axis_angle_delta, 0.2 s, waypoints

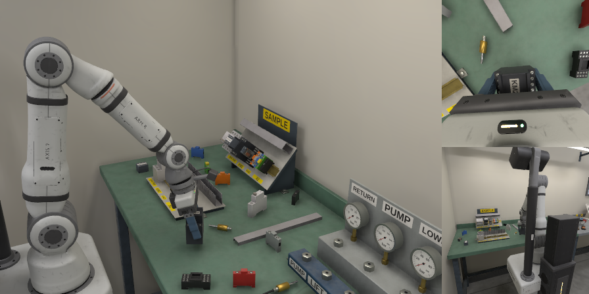R 423 -53 944, 23 -11 -97, -44 -90 0, 72. Base. Camera 24 -1026 1595, 41 84 -37, 90 -44 -1

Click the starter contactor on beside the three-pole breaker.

position: 2.2 4.6 3.4; rotation: 0.00 -0.03 1.00 15.5; gripper: 5.9
base: 0.0 0.0 0.0
